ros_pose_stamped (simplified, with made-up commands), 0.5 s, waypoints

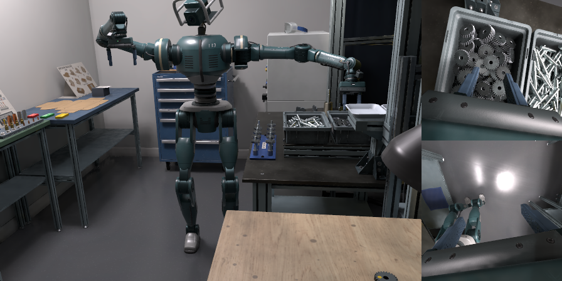R 309 -368 1227, 0 0 -100, 0 -100 0, 110. L 420 710 998, 47 -9 -88, -15 -99 2, 49. Base. Camera 2158 184 1410, -95 -7 -30, -6 100 -4
right_pose: {position: {x: 0.3090, y: -0.3680, z: 1.2270}, orientation: {x: 1.000, y: 0.000, z: 0.000, w: 0.000}}
right_gripper: {position: 0.1100}
left_pose: {position: {x: 0.4196, y: 0.7097, z: 0.9982}, orientation: {x: 0.967, y: -0.069, z: 0.243, w: 0.028}}
left_gripper: {position: 0.0488}
base: {forward: 0.0000, left: 0.0000, turn_left: 0.000}

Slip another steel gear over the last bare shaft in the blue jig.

right_pose: {position: {x: 0.3090, y: -0.3680, z: 1.2269}, orientation: {x: 1.000, y: 0.000, z: 0.000, w: 0.000}}
left_pose: {position: {x: 0.4497, y: 0.7092, z: 0.9687}, orientation: {x: 0.951, y: 0.201, z: 0.235, w: -0.026}}
base: {forward: 0.0002, left: -0.0002, turn_left: 0.000}
